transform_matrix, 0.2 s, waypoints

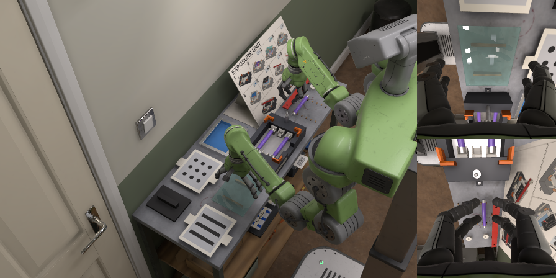R 471 -357 139, 5 1 -100, 100 1 5, 21, tips 19 -19 146, 18 19 147, -18 18 147, -18 -19 146. L 446 89 89, 0 0 -100, 100 0 0, 126, tips 18 82 142, 18 -81 143, -18 -81 143, -18 81 143. Base. Camera -134 942 1562, 41 -50 -76, -82 -56 -7
right matrix: -0.006 0.999 0.049 0.471 1.000 0.006 0.009 -0.357 0.008 0.049 -0.999 0.139; gripper: 0.021; thumb: 0.019 -0.019 0.146; index: 0.018 0.019 0.147; middle: -0.018 0.018 0.147; ring: -0.018 -0.019 0.146
left matrix: 0.000 1.000 0.002 0.446 1.000 0.000 0.002 0.089 0.002 0.002 -1.000 0.089; gripper: 0.126; thumb: 0.018 0.082 0.142; index: 0.018 -0.081 0.143; middle: -0.018 -0.081 0.143; ring: -0.018 0.081 0.143
base: 0.000 0.000 0.000

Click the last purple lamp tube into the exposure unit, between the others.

right matrix: -0.007 0.991 0.133 0.469 1.000 0.007 0.002 -0.407 0.001 0.133 -0.991 0.118; thumb: 0.019 -0.018 0.146; index: 0.018 0.018 0.146; middle: -0.018 0.018 0.146; ring: -0.018 -0.018 0.146
left matrix: 0.001 1.000 0.002 0.446 1.000 -0.001 0.003 0.089 0.003 0.002 -1.000 0.089; thumb: 0.018 0.081 0.143; ring: -0.018 0.080 0.143
